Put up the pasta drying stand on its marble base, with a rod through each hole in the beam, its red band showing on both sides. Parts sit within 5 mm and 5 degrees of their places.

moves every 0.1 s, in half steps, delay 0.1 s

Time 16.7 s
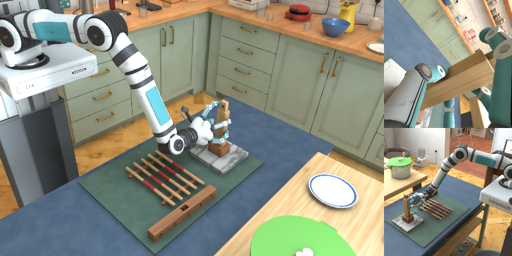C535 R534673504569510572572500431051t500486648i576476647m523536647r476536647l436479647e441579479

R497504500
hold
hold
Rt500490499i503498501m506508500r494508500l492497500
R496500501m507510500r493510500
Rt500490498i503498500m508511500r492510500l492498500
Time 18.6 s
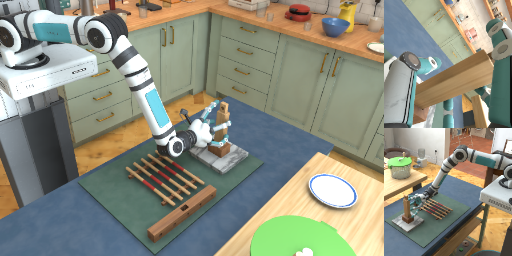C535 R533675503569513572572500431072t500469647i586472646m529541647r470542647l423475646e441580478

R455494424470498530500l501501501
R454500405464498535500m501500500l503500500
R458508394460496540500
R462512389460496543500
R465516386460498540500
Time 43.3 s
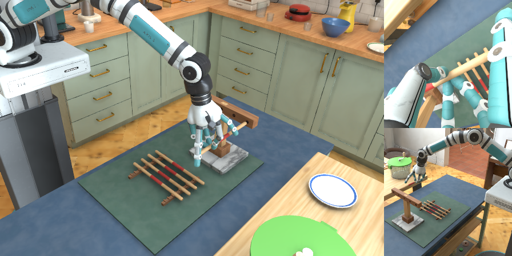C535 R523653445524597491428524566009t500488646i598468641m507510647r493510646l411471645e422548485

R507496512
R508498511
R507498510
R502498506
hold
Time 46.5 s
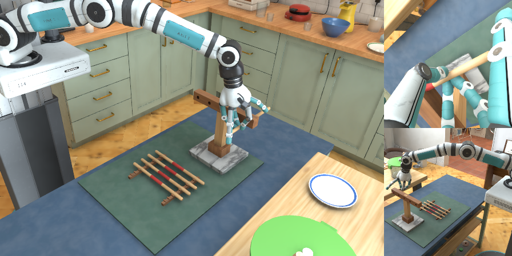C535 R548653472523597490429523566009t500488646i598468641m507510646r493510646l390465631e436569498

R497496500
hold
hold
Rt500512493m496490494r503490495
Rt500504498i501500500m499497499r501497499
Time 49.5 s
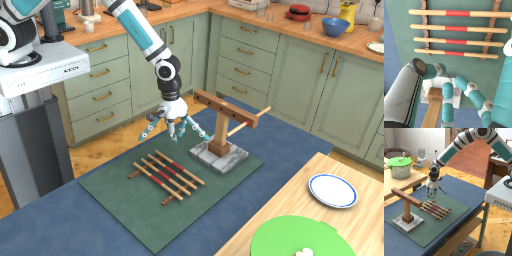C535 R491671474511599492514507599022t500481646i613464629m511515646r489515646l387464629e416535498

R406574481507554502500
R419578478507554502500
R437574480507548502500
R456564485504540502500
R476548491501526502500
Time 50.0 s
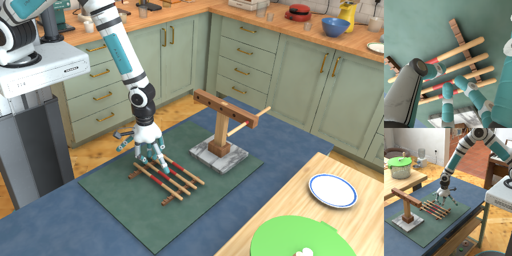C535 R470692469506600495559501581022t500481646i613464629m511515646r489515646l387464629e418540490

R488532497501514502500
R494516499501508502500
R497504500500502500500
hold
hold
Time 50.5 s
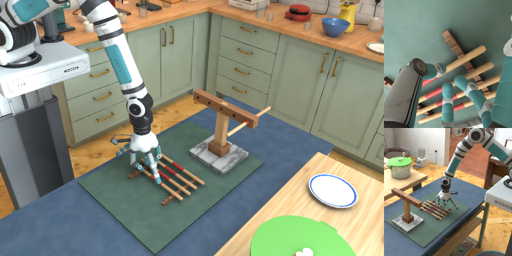C535 R468698468504600495567501574022t500481646i613464629m511515646r489515646l387464629e421545488

R500514500502500499500
R502528499
R499530498
R499524498
R497512500
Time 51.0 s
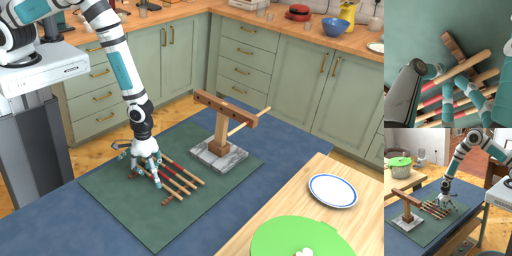C535 R468704468504600496567500574022t500481646i613464629m511515646r489515646l387464629e423549487

hold
hold
R498498501
hold
hold
Rt500503500m498498500r502498500
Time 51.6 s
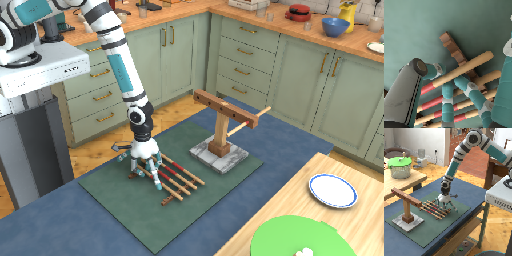C535 R468705468505600496567500574022t500481646i613464629m511515646r489515646l387464629e424551486

Rt500505500m497497500r502497500
Rt500505500m497497500r503497500
Rt500505500m497496500r503497500
Rt500505500m498496500r503497500
Rt500500499m500499500r503496500
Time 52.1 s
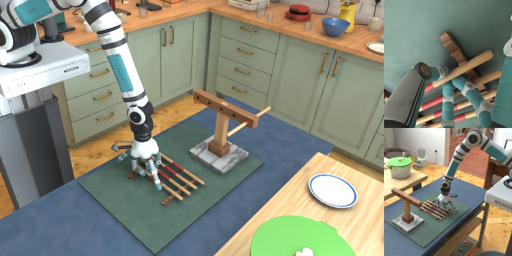C535 R468705468505600496567500574014t500486647i613464629m508513647r491513646l387464629e424551486

Rt500506496i499500501m497496497r502496497l501500501
Rt500512493i494502505m494491494r505492494l504501503
Rt500517490m492488491r507489491l507502506
Ri494502505
Ri494502505m493488492l506502505
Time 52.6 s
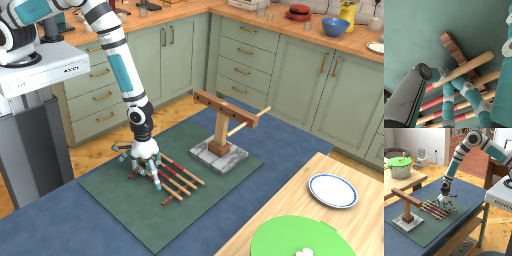C535 R468705468505600496567500574009t500489646i608465633m507511646r493511646l392465634e424551486

Ri494502505r506489493l506502505
Ri494502504l506502505
Ri494502504l506502504
Ri493502504l503501502
Ri493502504
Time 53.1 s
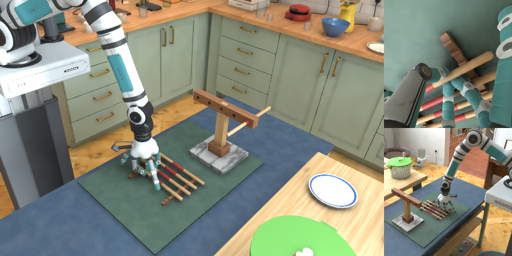C535 R468705468505600496567500574009t500488646i599468640m507511646r493511645l401468641e424551486

R497490500i493502504m494488493l502501501
R497474500i494502503
R506454495498484497500
R523434488495458496500i497501501l503501502
R542422479493438498500
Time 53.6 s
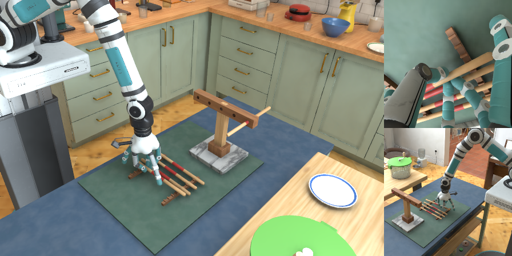C535 R470698467506600495560500580009t500488646i590471645m507511646r493511645l404469642e422547487

R558418471492430496500
R570418467490428497500
R575420466488426497500
R576420468488426497500
R576422468488426497500
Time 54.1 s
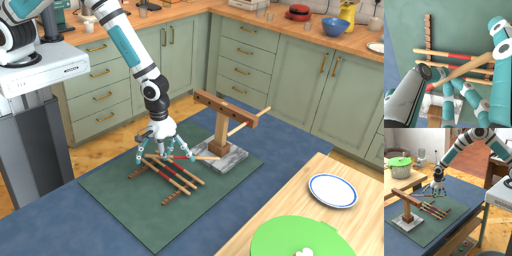C535 R486678460513599492503507600009t500489646i589471645m507511646r493511645l406470643e416539489

R573424470486430495500
R568430474486434495500r505489493
R560438483486440495500
R547448492488450497500
R533460500490462497500
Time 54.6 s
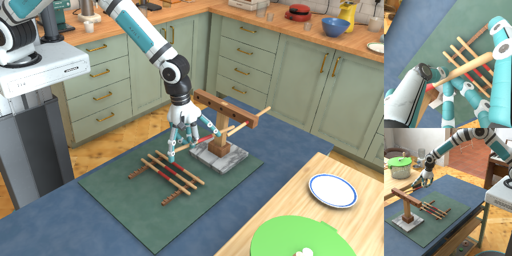C535 R508657453522597491439521577009t500488646i589471645m507511646r493511645l406470643e416538489

R519472506496476498500
R508484507499488498500
Rm495487492r504488493
hold
hold
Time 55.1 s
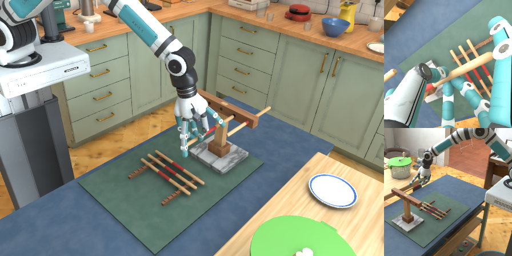C535 R512653454524597492428524565009t500488646i589471645m507511646r493511645l406470643e416538490

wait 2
R497496502
R498496507500500497500
R503498510
R507498512
R510498513
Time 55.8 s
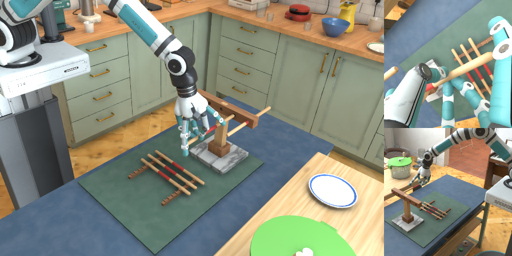C535 R513653455525596492428524566009t500488646i589471645m507511646r493511645l406470643e416538490

R507498510
R502498506
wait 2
Rl497499498
Rm496489493
Rl497499498
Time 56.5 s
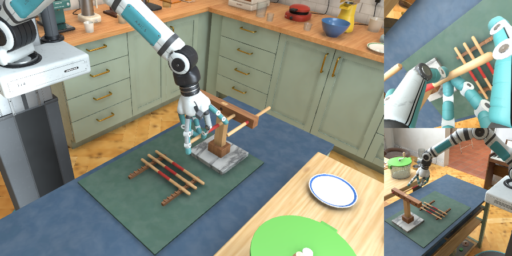C535 R515653457525596492429524566009t500488646i589471645m507511646r493511645l405470643e417538491

Rl497499497
Rl497499497
Rl496498497
Rl494498495
Rl494498495
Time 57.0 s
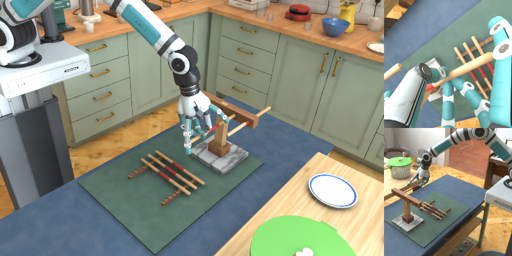C535 R515653457525596492429524566009t500488646i589471645m507511646r493511645l401468639e417538491

hold
hold
hold
R507498512496500495500
R518498527491500492500
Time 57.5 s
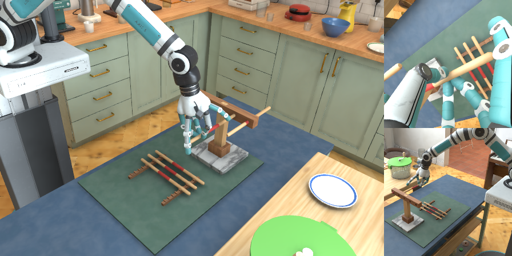C535 R515653457525596492429524566009t500488646i589471645m507511646r493511645l395466635e417538491

R526498538489500488500
R532498543489500488500
R536498545493500490500
R539498546495500494500
R540498547
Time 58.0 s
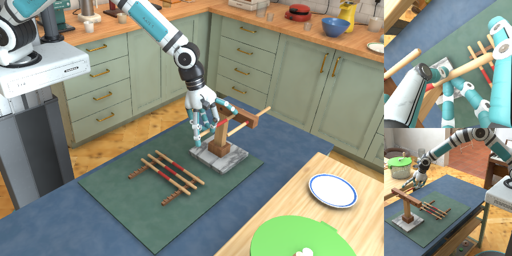C535 R523653467534593484431536563009t500488646i589471645m507511646r493511645l395466634e419539498

R540498547
R539498546
R536496541
R526498531
R514498519
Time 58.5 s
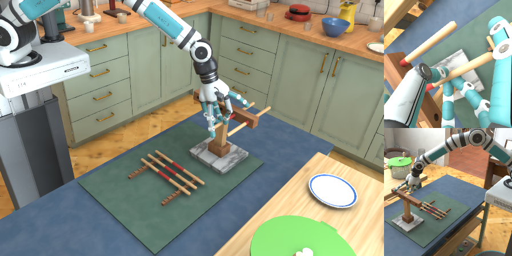C535 R535653480534592483432537563009t500488646i589471645m507511646r493511645l395466634e425545504

R504496509
hold
hold
R497498500
Rt500512493m497491495r503491495l495498496
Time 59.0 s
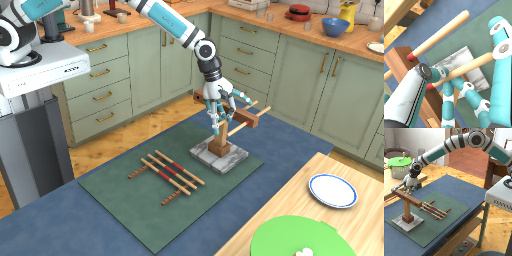C535 R537653483535592483432537563009t500488646i589471645m507511646r493511645l395466634e426547505

Rt500504498m499497499r501497499l498499499
Rt500499500m500501500r500501500l501500501
Rl503501502
Rt500500499m501500499r499501499
Rt500500499m501500499
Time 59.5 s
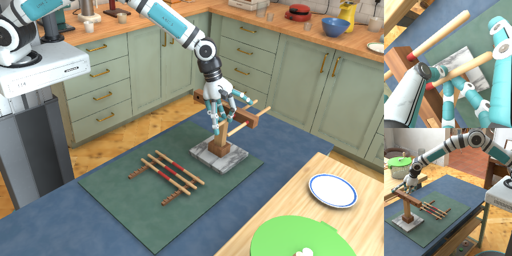C535 R537653483535592483432537563012t500486647i589471645m508512646r493512646l394465634e426547505

Rt500497500m502502500r498502500
Rt500496500m503503500r497503500
Rt500497500r498502500
Rt500498500i511496494r499501501l496499498
Ri513496492m501500501l494498496
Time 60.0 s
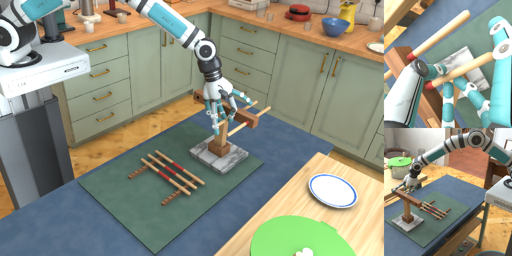C535 R538653483535592483432537563019t500483646i589471645m510515646r490514645l395466634e426547505

Rt500499500i516495490m500500501r499500501l494498496
R496494501i514496490
R490480503i511497492r499500500
R480466507503504500500i506498495
R457468512508522501500i503499497
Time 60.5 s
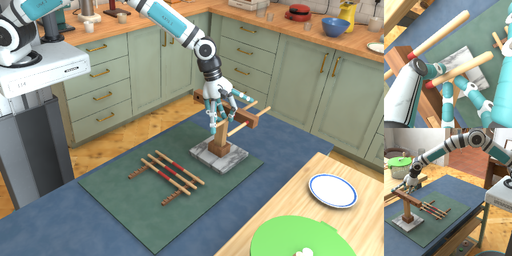C535 R537652483535592483432538563021t500482646i609465632m511515647r489515646l388463630e425545505

R432482513516538501500l500500499
R408508511520548503500i501499499
R392532509521554504500m501500500l499500499
R388550504521558504500
R389560498520558503500
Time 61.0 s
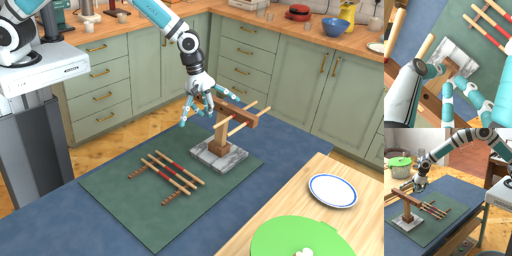C535 R520650486528595485454527585021t500481646i612463629m511515647r489515646l388464630e416534506

R394570492518558504500
R399574485518560507500
R406580478518564507500
R414586469516566505500
R426588465515564506500
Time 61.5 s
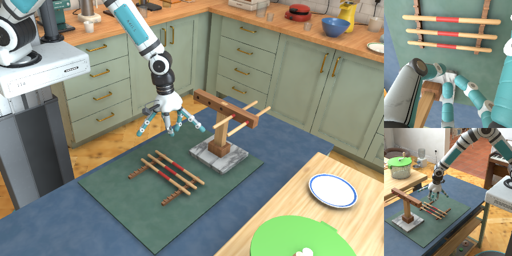C535 R491669484517598489508510599022t500481646i612463629m511515647r489515646l387463629e414532502

R439588466513562508500
R460580473509552506500
R477566480505540504500
R487546490502526503500
R494528495501514502500
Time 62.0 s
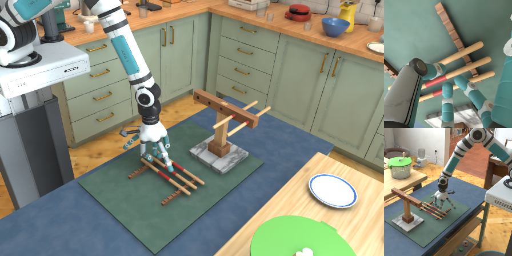C535 R475695475506600495563500578022t500481646i612463629m512515647r489515646l387463629e422544493

R497512500
R497502500
hold
hold
R500512500
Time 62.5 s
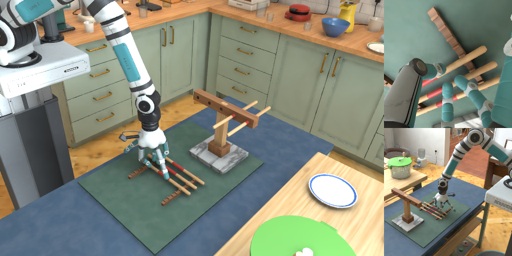C535 R474699474505600495568501574022t500481646i612463629m512515647r489515646l387463629e424547492

R500526500
R498530501
R498522501502500499500
R497512500
hold
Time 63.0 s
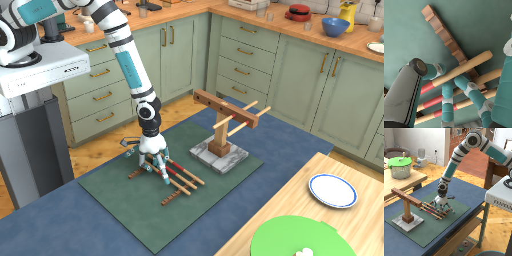C535 R474705474505600495567500574022t500481646i612463629m512515647r489515646l387463629e426552491

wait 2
Rt500503500m498498500r502498500
Rt500504500m497496500r503497500
Rt500504500m497496500r503497500
Rt500504500m497496500r503496500
Rt500504500m499500499r503496500
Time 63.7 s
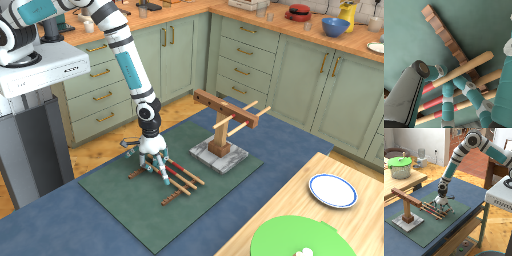C535 R474705474505600495567500574015t500485646i612463629m510513647r491513647l387463629e426552491

Rt500504500m500500499r500500499
Rt500505497i499501501m496494497r503495497l502500501
Rt500510493i495502505m493489494r506491493l506502505
Rt500515490i494502505m491486491r509487491l506502505
Rt500514491i494502505m492487492r508488492l506502505
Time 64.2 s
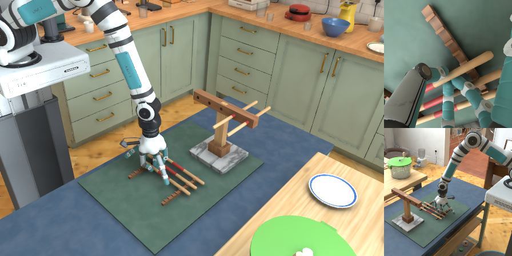C535 R474705474505600495567500574011t500488646i611464630m508511647r493511646l390464631e426552491

Ri494502505l506502505
Ri494502505r506489493l506502505
Rt500514491i494502504l506502504
Ri494502504m493488492l506502504
Ri495502503l507502504
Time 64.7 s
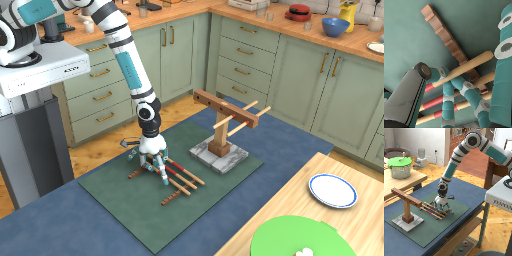C535 R474705474505600495567500574009t500488646i602467639m507510646r493511646l398467638e426552491

Ri494502504l507502504
R497488500i494502503l507502504
R497472500500498500500l506502503
R502450496497480500500
R510428490496450498500i496501502m494488492r505489493
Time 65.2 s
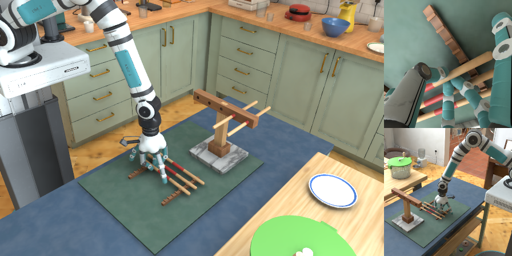C535 R474703474505600496567500574009t500488646i593470643m507510646r494510646l408470644e425550491

R522412483492426496500
R534404475489414496500
R543400470488410497500
R552400469485412496500
R556404468484414495500
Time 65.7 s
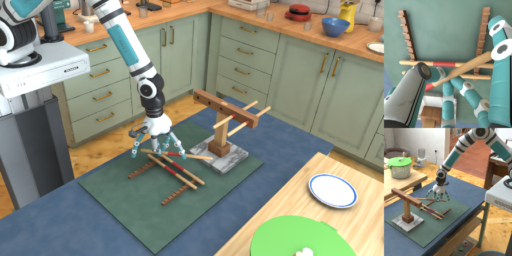C535 R482679469512599493505506600009t500488646i589471645m507510646r493510645l410471645e415536493

R557410470484418495500
R555422476485426496500
R546438488488436497500
R534454499489452496500
R522470506493472498500
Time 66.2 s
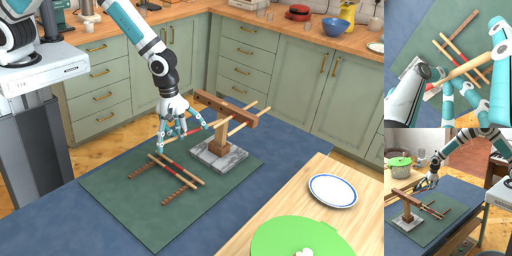C535 R498657462522597492438520576009t500488646i589471645m507510646r493510645l410471645e410531494

R509482508497486500500t500515490m495488493r504489494
hold
hold
R497498500499500498500
R497498500
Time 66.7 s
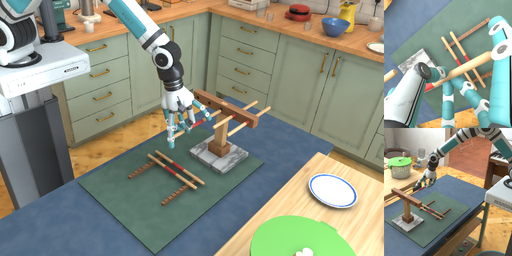C535 R502653463524597492428523565009t500488646i589471645m507510646r493510646l410471645e410530495

hold
hold
R495498504502500499500
R496498508503502498500
R501496512
